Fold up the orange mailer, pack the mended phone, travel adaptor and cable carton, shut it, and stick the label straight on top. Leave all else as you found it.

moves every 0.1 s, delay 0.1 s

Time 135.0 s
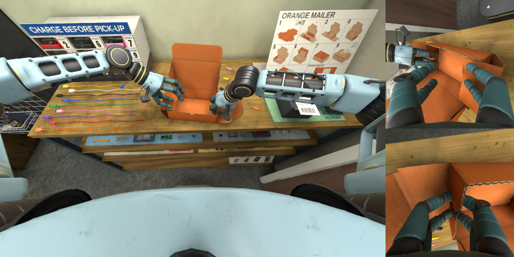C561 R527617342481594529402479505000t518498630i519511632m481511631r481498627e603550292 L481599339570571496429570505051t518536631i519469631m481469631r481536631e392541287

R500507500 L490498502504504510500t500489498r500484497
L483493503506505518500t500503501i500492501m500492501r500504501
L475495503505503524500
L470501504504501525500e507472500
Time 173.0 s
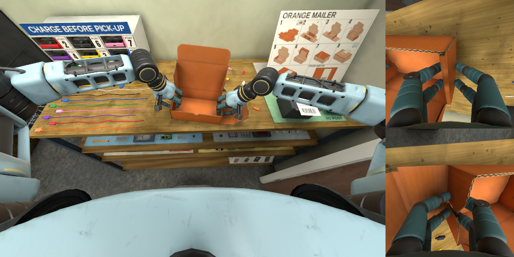C561 R531618340457589518410456504000t518495630i519509631m481508630r481495629e611553282 L477610345521595523403517516017t519516631i519483631m481483631r481516631e401547294

Lt500496500i500504500m500504500r500495500
Lt500496500i500504500m500504500r500495500
Rt501513494i500474484m500474484r500518490 Lt500495500i500504500m500504500r500501500
R501503499t500504498i500491496m500491496r500506497 Lt500497498i500505498m500505498r500494497
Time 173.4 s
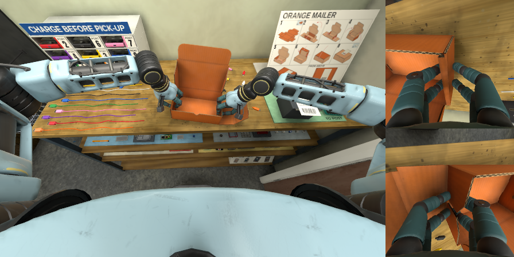C561 R531618340457589518410456504000t518495630i519509631m481508630r481495629e612553282 L478611345517595526402513516008t519512631i519487631m481487631r481511632e402546294

R501501499t500499500i500501500m500501500r500499500 L500501500t500489495i500517492m500517492r500481491
R501498499t500497500i500503500m500503500r500497500 L500504500t500482490i500527484m500527484r500470483
R501493499500500500500t500495500i500504500m500504500r500495500 L500507500t500480489i500529482m500530481r500469480
R502479497503500499500t500482501i500516500m500517500r500481501 L500510499r500470481
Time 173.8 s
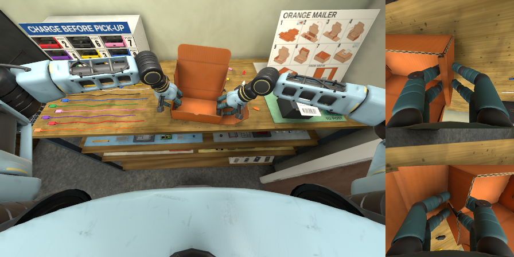C562 R531618339457589518410456504003t518493630i519512631m481511631r481492629e612552282 L478611345517595525402513516004t519509630i519489630m481489630r481509630e402546294

R504466493505501499500t500480501i500516500r500480501 L500510498
R506461488505501499500t500486501i500511500m500512500r500486501e511485486 L499507498
R509462485 L499504498
R518464486501500500500m500501500
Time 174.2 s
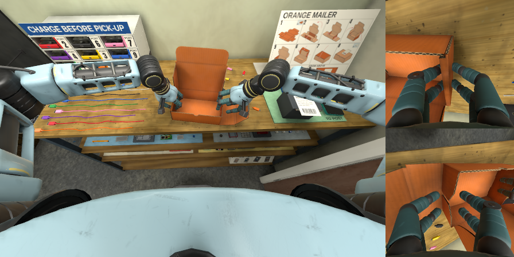C562 R533607337458588522410457503036t518474631i519526631m481526631r481474631e614550278 L478614345517595526402513516003t519509630i519490630m481489630r481509630e402548294

R528465489500499501500
R538468494499499504500
R544472498499498508500
R548484501498498511500
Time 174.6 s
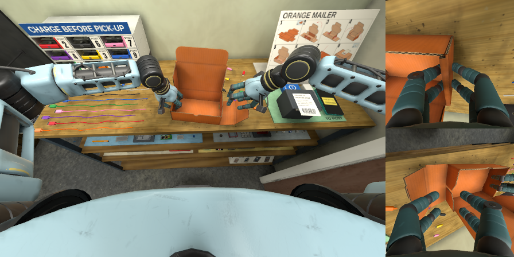C562 R542596334456587522411455502037t518473631i519527631m481527631r481474631e620546270 L478614345517595526402514516003t519509630i519490630m481489630r481509630e402548294

R551496504498498513500
R551509506498498514500
R548520507499498514500
R535534507499498514500
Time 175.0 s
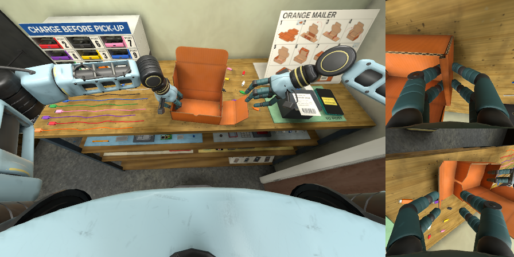C562 R559595336443580519419442501037t518473631i519527631m481526631r481474631e624547258 L477614345517595526402514516003t519509630i519490630m481489630r481509630e402548294

R519543506499498514500
R503543505499498512500
R494536503499499509500
R492523501
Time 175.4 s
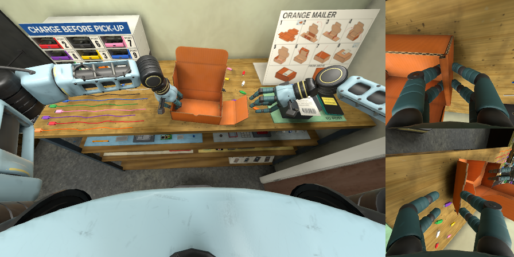C562 R565608338430570516429429500037t518473631i519527631m481526631r481474631e624550257 L477614345517595526402513516003t519509630i519490630m481489630r481509630e402548294

R495511499500500502500
hold
R498501499
hold
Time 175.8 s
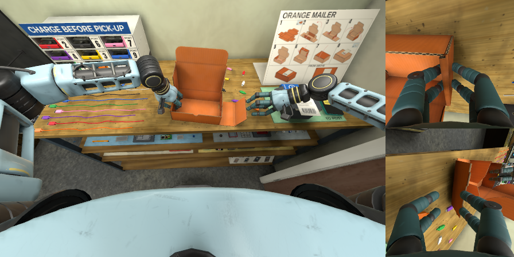C562 R564612338428567516432427500036t518473631i519526631m481526631r481474631e623552259 L477614345517595526402513516003t519509630i519490630m481490630r481509630e402548294

Rm500501500
R502499499
R510497498
R513497497
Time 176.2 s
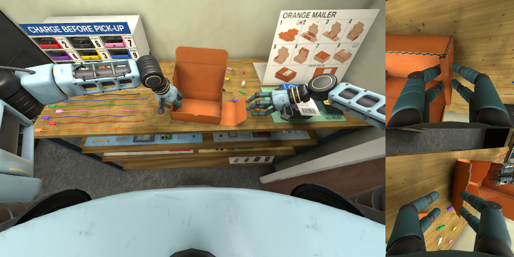C562 R564612338428567516432427500036t518473631i519526631m481527631r481474631e623552259 L477614345517595526402513516003t519509630i519490630m481489630r481509630e402548294

R510497498
hold
hold
hold
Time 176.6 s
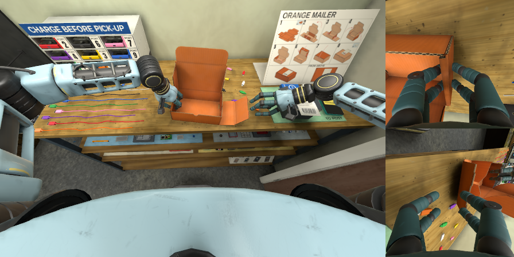C562 R567611338428568516432427500036t518473631i519526631m481527631r481474631e624551258 L477614345517595526402513516003t519509630i519490630m481489630r481509630e402548294

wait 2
R498499499
R497499499
Lt500482491
R498499499
hold
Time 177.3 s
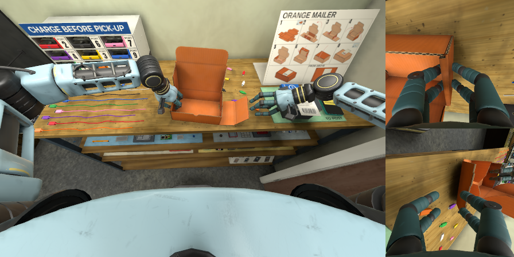C562 R567611338428568516432427500036t518473631i519526631m481527631r481474631e624551258 L477614345517595526402513516003t519509630i519490630m481489630r481509630e402548294

hold
R489502500501500500500
R479503501502501500500
R467496503
R460487504e497497513
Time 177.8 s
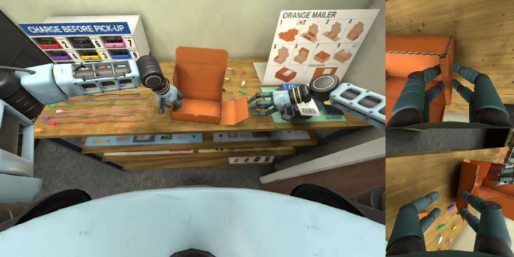C562 R563612338428567517432427500036t518473631i519526631m481527631r481474631e624552258 L477614345517595526402513516003t519509630i519490630m481490630r481509630e402548294

R457485505
R459489504
R467497503
R475502502
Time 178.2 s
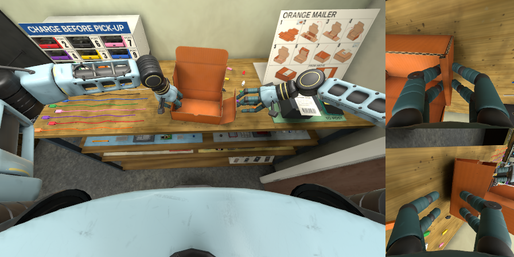C562 R550608340428567518431427500036t518473631i519526631m481527631r481474631e622551263 L477614345517595526402513516003t519509630i519490630m481490630r481509630e402548294

R485503501
hold
Ri500502500
R498501499
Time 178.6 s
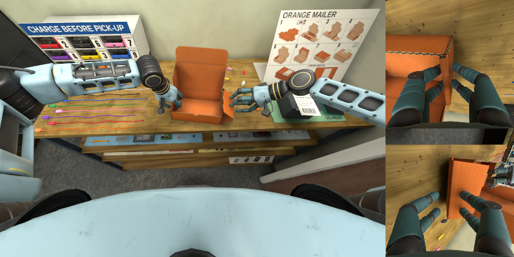C562 R545608340428567518432427500036t518473631i519526631m481527631r481474631e621551266 L477614345517595526402513516003t519509630i519490630m481490630r481509630e402548294

hold
Ri500501501
Ri500501501
R499505499
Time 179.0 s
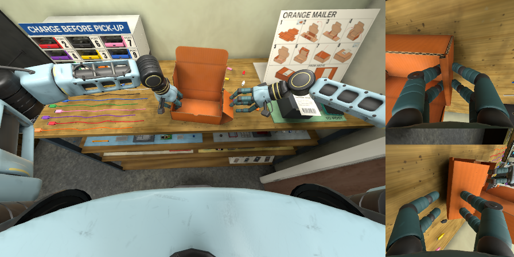C562 R545609340428567518432427500037t518473631i519527631m481527631r481474631e621552266 L477614345517595526402513516003t519509630i519490630m481490630r481509630e402548294

R499510498
R492510498501499502500
R481505497501499506500
R479500498501499503500
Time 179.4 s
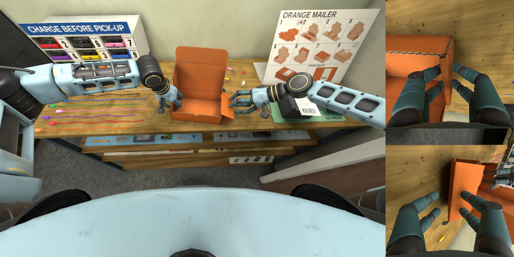C562 R544611340427566517433426499038t518473631i519527631m481527631r481474631e621552266 L477614345517595526402513516003t519509630i519490630m481490630r481509630e402548294

R483498499500500497500
R489496500499501490500i500500501
R491495500498502486500i500499501
R493496500499502488500
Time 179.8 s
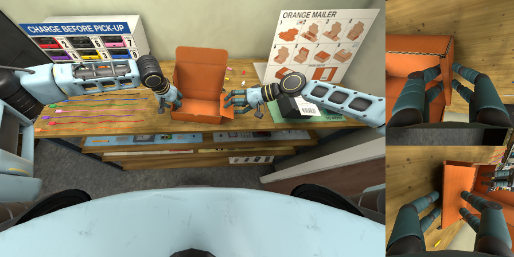C561 R539610340429568517431428500038t518473631i519528631m481527631r481474631e619552269 L477614345517595526402513516003t519509630i519490630m481490630r481509630e402548294

hold
R497500501500501496500i500499500
hold
Rr500502500
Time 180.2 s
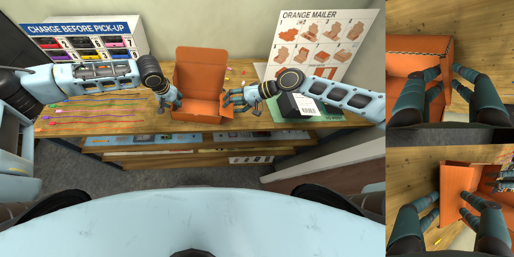C561 R538609340435574517425434501037t518473631i519527631m481527631r481472631e619551271 L477614345517595526402513516003t519509630i519490630m481490630r481509630e402548294

R498501500
Rr500503500
R497500499501500497500
R493496498502501493500i500498500r500503500e497491507
R488493496504502489500
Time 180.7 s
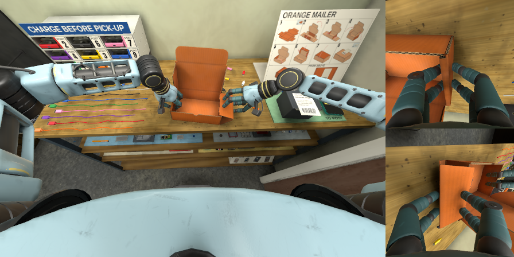C561 R538609340436575517425434501037t518473631i519527631m481527631r481472631e619550271 L477614345517595526402513516003t519509630i519490630m481490630r481509630e402548294

R484489494506502489500r500504499
R482488492506502489500r500505499
R479489492503502486500
R480492493500502487500
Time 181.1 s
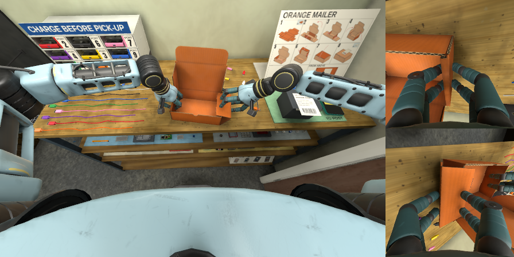C562 R534606339445580522418443500037t518473631i519527631m481527631r481471632e618547273 L477614345517595526402513516003t519509630i519490630m481489630r481509630e402548294

R484493494498501496500r500506499
R490495493497499508500t500505500i500499500m500495500r500502499
R497496492496497519500r500501500
R503498492495496525500t501500500i500501500m500495500
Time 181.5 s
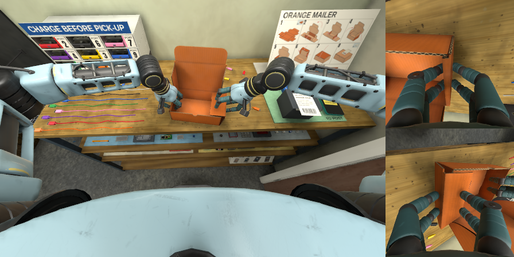C562 R529604336451584522414449502036t518474631i519526631m481526631r481472631e616545277 L477614345517595526402513516003t519510630i519490629m481490630r481509630e402548294

R506499492495497526500m500495500
R507500493495497525500m500495500
R507501494494498524500m500495500
R507502495495499523500m500495500
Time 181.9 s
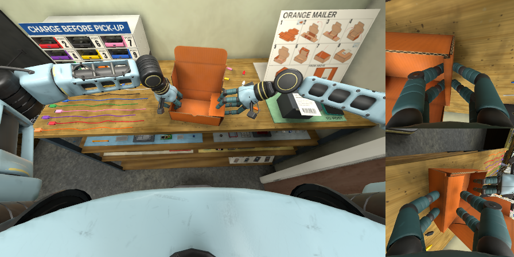C562 R530603333428568515431427502036t519474631i519527631m481520631r481472631e620550270 L477614345517595526402513516003t519510630i519491629m481489630r481509630e402548294

R506503496496499521500m500495500
R505503498498500519500m500495500
R504503499500500516500m500495500
R503503499501500513500m500495500
